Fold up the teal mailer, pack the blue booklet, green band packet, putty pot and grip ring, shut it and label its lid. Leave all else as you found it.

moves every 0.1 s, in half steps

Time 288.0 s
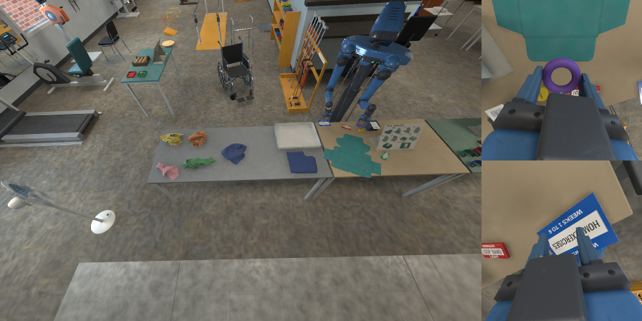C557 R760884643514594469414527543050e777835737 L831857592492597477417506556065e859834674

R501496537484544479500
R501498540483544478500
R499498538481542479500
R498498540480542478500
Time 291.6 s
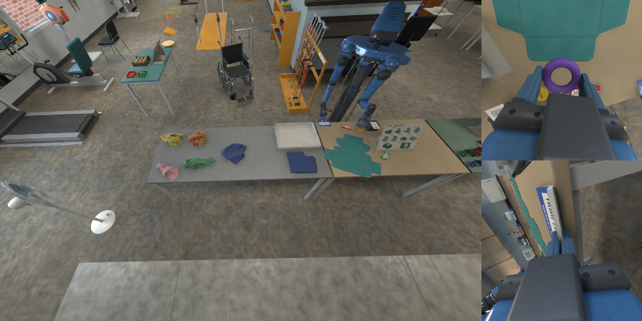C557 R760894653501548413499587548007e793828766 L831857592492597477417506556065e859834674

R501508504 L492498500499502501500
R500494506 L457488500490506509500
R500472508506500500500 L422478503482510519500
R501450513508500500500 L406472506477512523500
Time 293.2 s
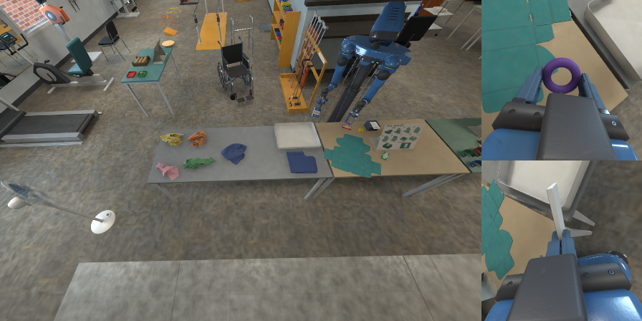C557 R729856665474576440444538573007e796830758 L789844595454574451427500569065e867833676

R426450513524484543500
R426450513526484544500
R433454512523486541500
R458470507514490525500
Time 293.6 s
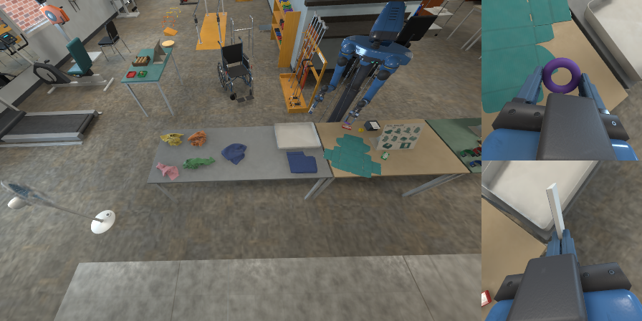C557 R713845668456575451429504570007e790833751 L789844595454574451427500569065e867833676

R487488501505496509500
R499498499
hold
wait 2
B501498498
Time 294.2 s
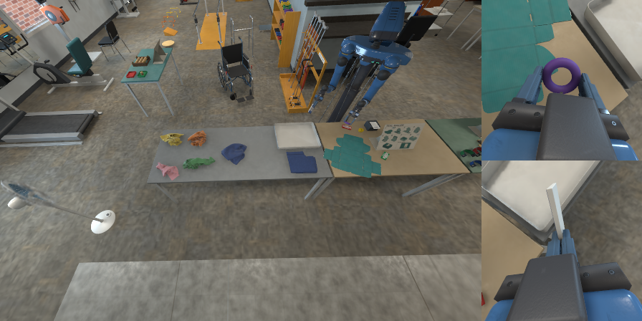C557 R711844669454574452427500569007e789833750 L789844595454574451427500569065e867833676

B504493491
L499500501 B509485482
B514477473
B518469464
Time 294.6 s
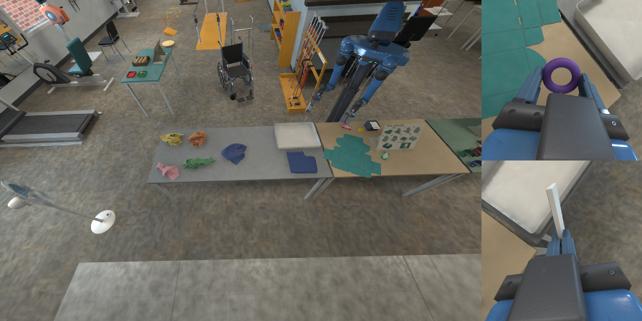C557 R703844676451574454431499572007e784833753 L778844598451574454431500572065e859833675

B521462456
B524456449
B526451443
B528447438
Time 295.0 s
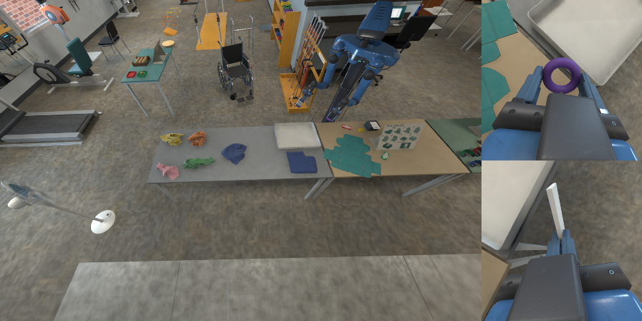C557 R677844702445575462443500582007e770833766 L739844614445574462443500582065e832833677

B530443433
B531441430
B532439429
B532439429
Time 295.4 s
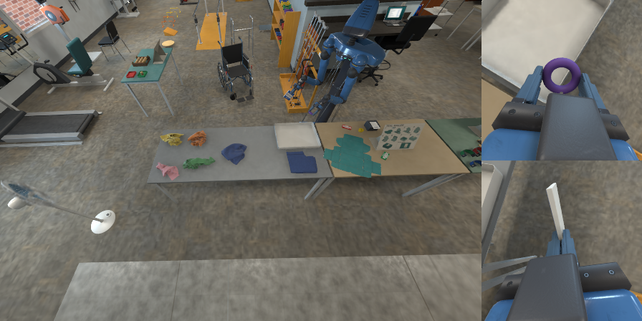C557 R650844743439575474461500592007e754833786 L692844644438574474461500592065e796833687

B531440430
B530442433
B528446437
B526450442
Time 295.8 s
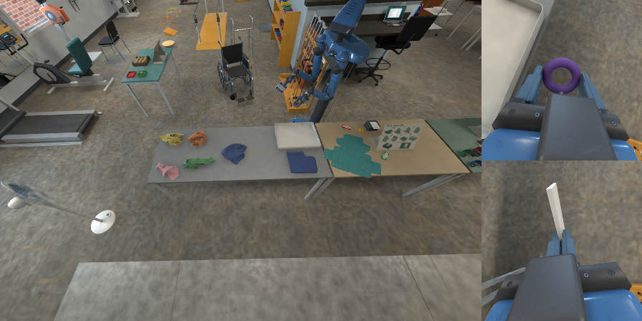C557 R632844788435575487481500598007e743833809 L653844683434574487481501598065e764833703

B524456448
B521462455
B518469463
B514477472
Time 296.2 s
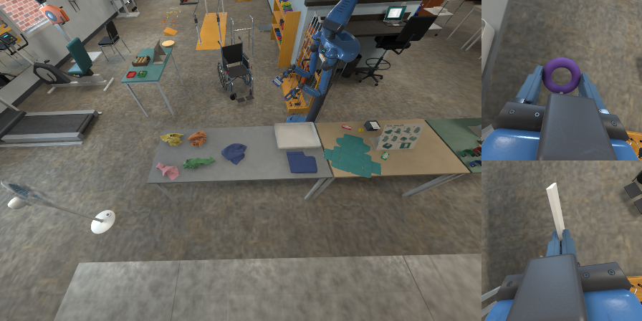C557 R626845821434575496495500600007e739833826 L631844714433574496495501600065e744833718

B510484480
B505492490
hold
hold
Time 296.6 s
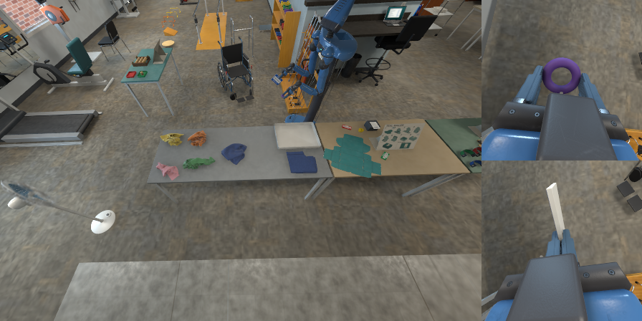C557 R625844830433575499499500600007e738833830 L627844722433574499499501600065e739833722

hold
hold
hold
hold
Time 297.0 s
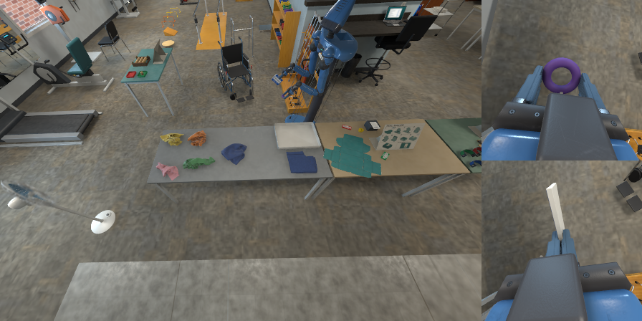C557 R625844829433574499499500600007e738833830 L627844722433574499499500600065e739833722

hold
hold
hold
hold
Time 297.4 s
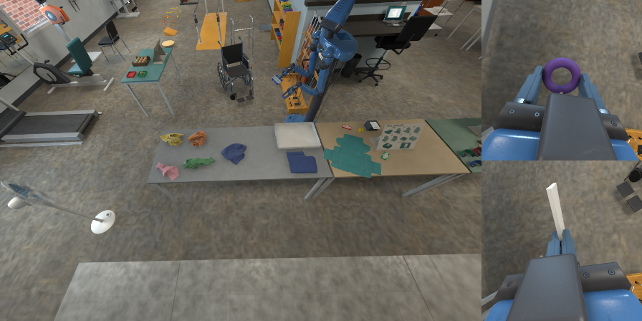C557 R625844829433574499498500600007e738833830 L627844722433574499499500600065e739833722

B502500500
B504500500
B506500500
B507500500
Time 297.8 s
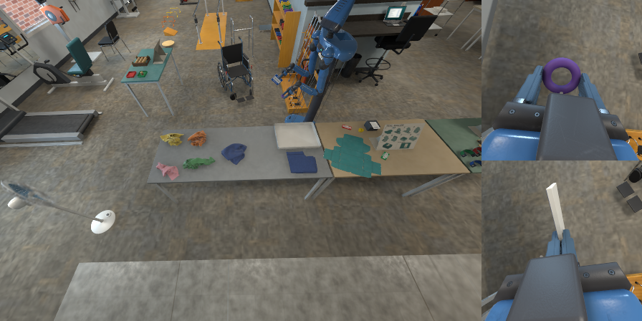C557 R624844829433574499498500600007e736833830 L626844722433574499499500600065e738833722

B509500500
B511501500
B513501500
B515501500
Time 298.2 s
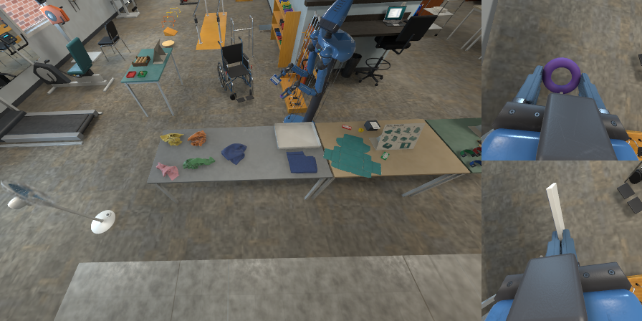C557 R620844829433574499498500600007e731833830 L622844721433574499499500600065e733833722

B516500500
B518500500
B519501500
B521501500
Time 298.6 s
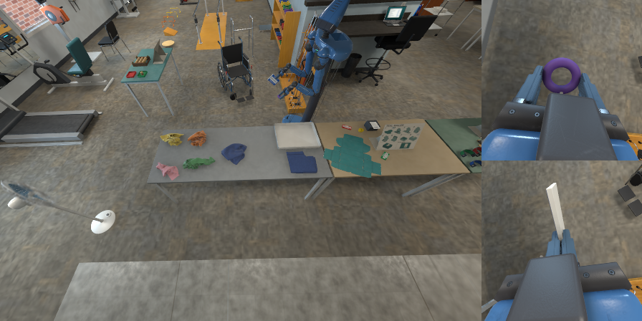C557 R613844829433574499498500600007e724833830 L614844721433574499499500600065e725833722

B523501500
B525501500
B526501499
B528501499
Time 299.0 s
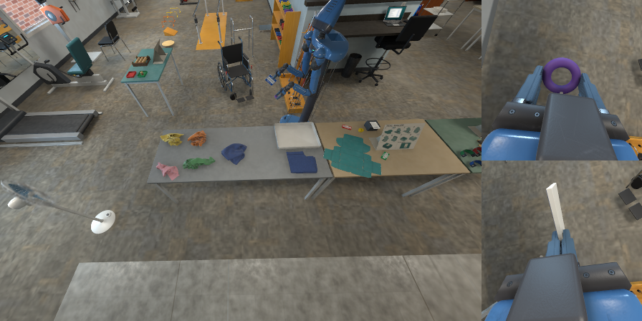C557 R601844828433574499499500600007e713833829 L602844721433574499499500600065e715833721

B529501500
B530501500
B531501500
B533502500
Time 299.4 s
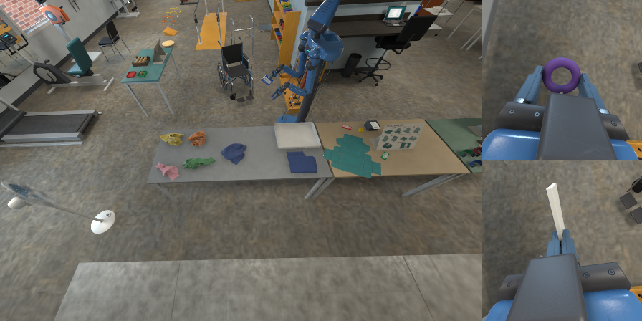C557 R588844827433574499499500600007e700833828 L589844720433574499499500600065e702833720

B535502500
B536501500
B537501500
B537501500
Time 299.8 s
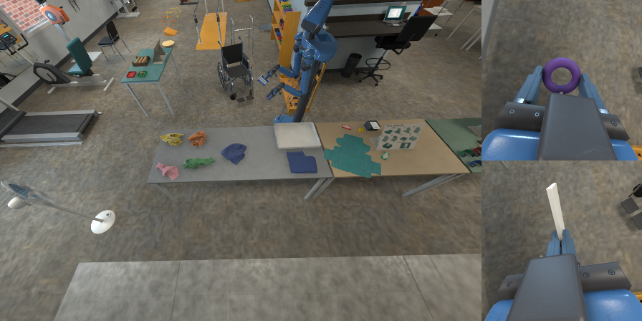C557 R572844826433574499499500600007e684833828 L573844719433574499499500600065e686833720

B539502500
B540502500
B541502500
B541501500
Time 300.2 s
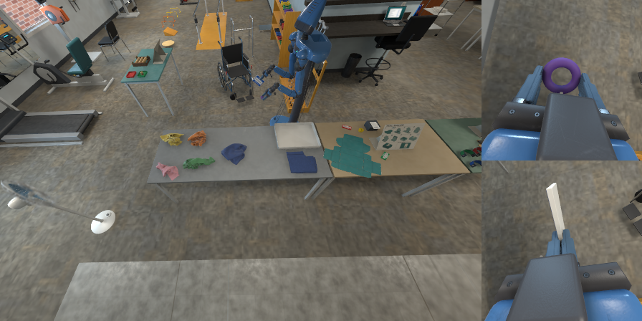C557 R555844825433574499499500600007e667833827 L556844718433574499499500600065e668833719

B542501500
B543502500
B544502500
B544502499
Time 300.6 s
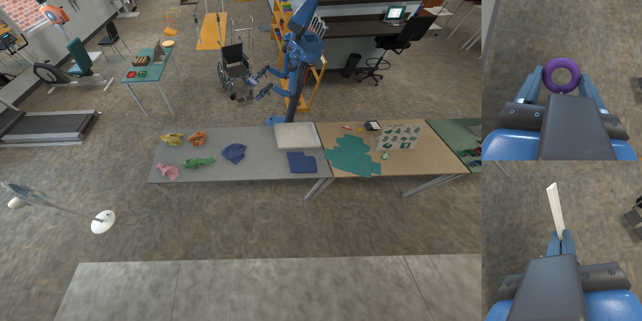C557 R536844825433574499499500600007e648833826 L537844717433574499499501600065e649833718

B545501499
B546502500
B546502500
B545502500
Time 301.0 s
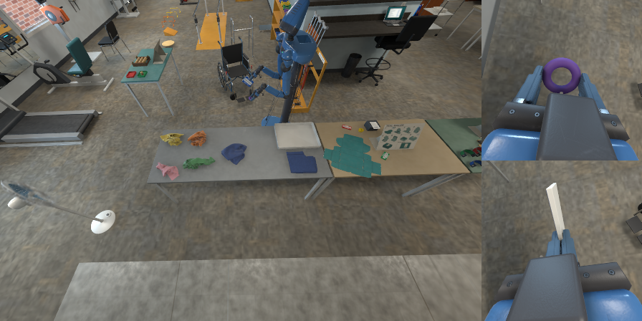C557 R518844824433574499499500600007e628833825 L519844716433574499499500600065e629833717

B546501500
B546502500
B547502500
B547502500
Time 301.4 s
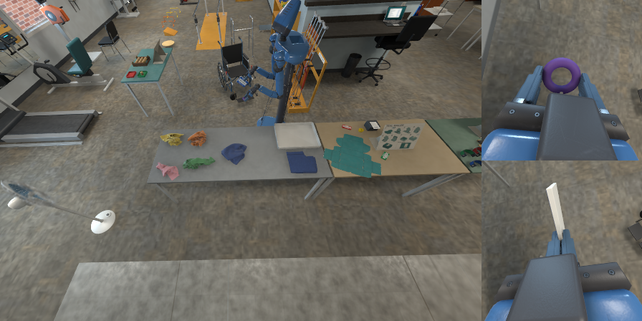C557 R498844823433574499499500600007e608833824 L499844716433574499499500600065e609833716

B547502500
B546502500
B546501500
B545501500
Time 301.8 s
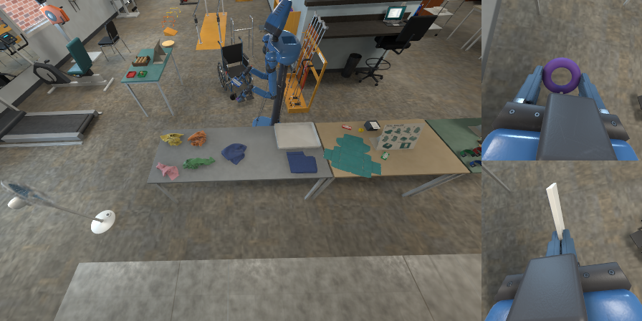C557 R475844822433575499499500600007e587833823 L476844714433574499499500600065e588833715

B545502499
B545502499
B544502500
B544502500
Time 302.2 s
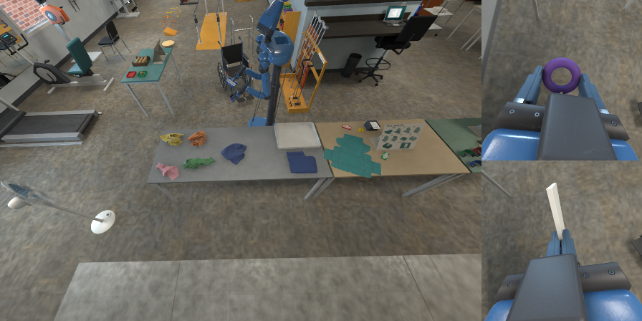C557 R455844821433574499499500600007e567833822 L456844714433574499499500600065e569833714

B543502500
B543501500
B542501500
B541502500
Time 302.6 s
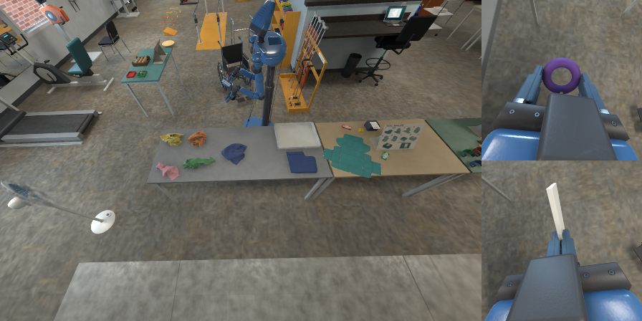C557 R436844820433574499499500600007e548833821 L437844713433574499499500600065e550833713

B540502500
B539501500
B538501500
B537502500
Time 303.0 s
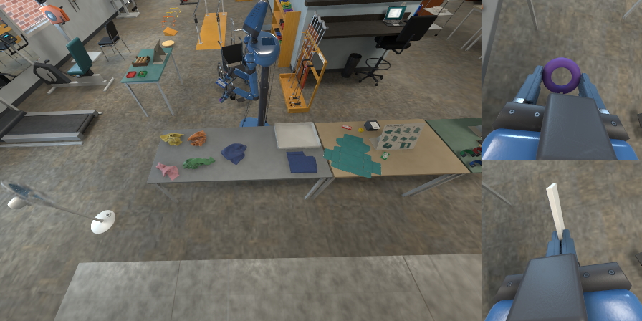C557 R419844819433575499499500600007e531833820 L420844712433574499499500600065e532833712

B536502500
B534501500
B533501499
B532501499
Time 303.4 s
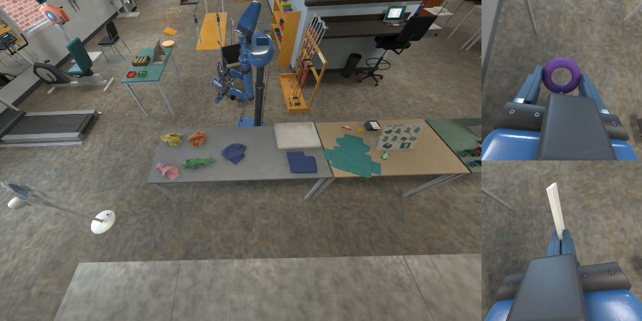C557 R404844819433575499499500600007e516833819 L405844711433574499499500600065e517833711

B531501500
B530501500
B528501500
B526501500
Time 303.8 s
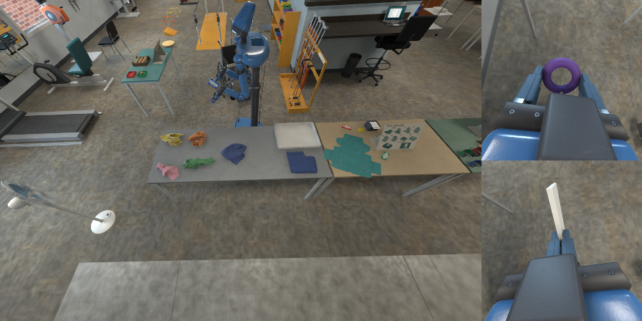C557 R390844818433575499499500600007e503833819 L391844711433574499499500600065e504833711

B525501500
B524501500
B522501500
B520501500
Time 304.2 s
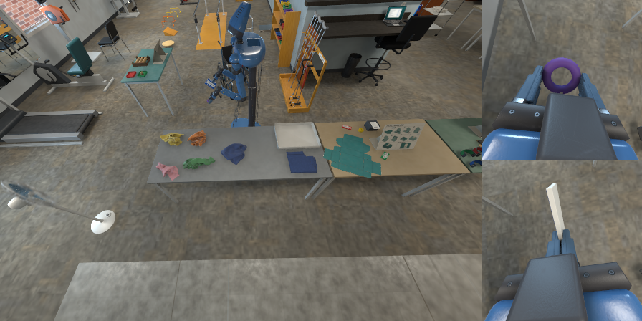C557 R381844818433574499499500600007e492833818 L382844710433574499499500600065e493833710

B518501500
B517501500
B515501500
B513500500
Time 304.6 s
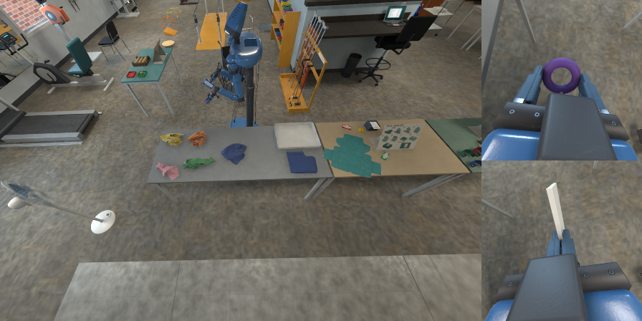C557 R373844817433574499499500600007e485833818 L373844710433574499499500600065e486833710

B511500500
B510500500
B508501500
B506500500
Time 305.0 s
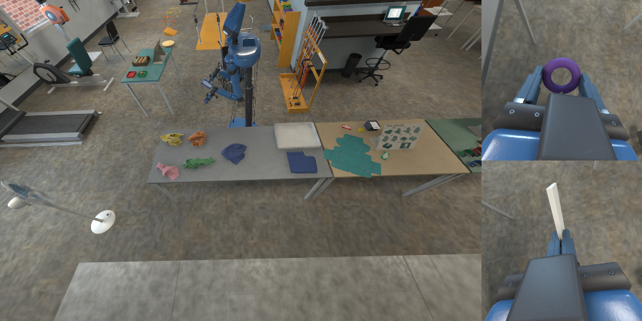C557 R369844817433574499499500600007e480833818 L369844710433574499499500600065e482833710

B504500500
hold
B501501500
B502500500
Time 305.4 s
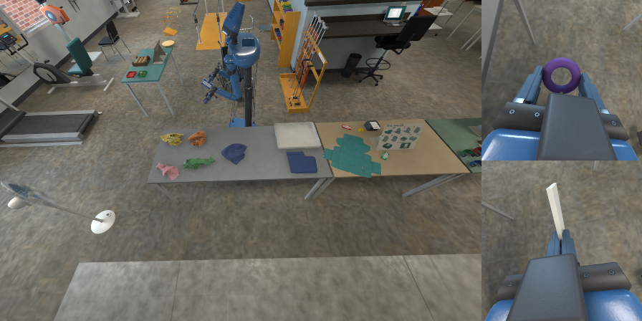C557 R367844817433574499499500600007e479833817 L368844710433574499499500600065e480833709

B503500500
B505500500
B507500500
B509500500
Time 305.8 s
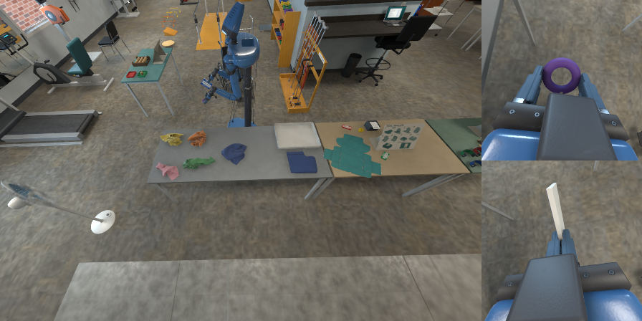C557 R365844817433574499499500600007e477833817 L366844710433574499499500600065e478833709

B510501500
B512501500
B514500500
B516500500
